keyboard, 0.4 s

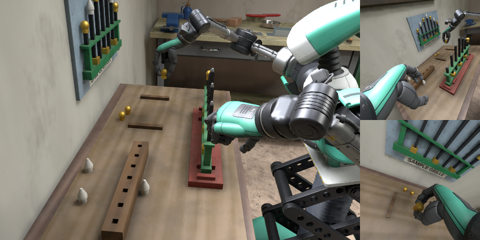R -38 404 1090, -6 99 -11, -93 -1 37, 16, tips 15 31 124, 23 62 125, 7 62 125, -10 42 56, -22 42 51. L 121 336 539, 0 90 43, 81 25 -53, 42, tips 15 -18 125, 24 -76 126, 6 -75 125, -10 -40 66, -21 -39 60. Base. Camera 615, 2 48 88, 100 -5 0

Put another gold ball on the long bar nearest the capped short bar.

R> d67 r51 s40 q3 x15
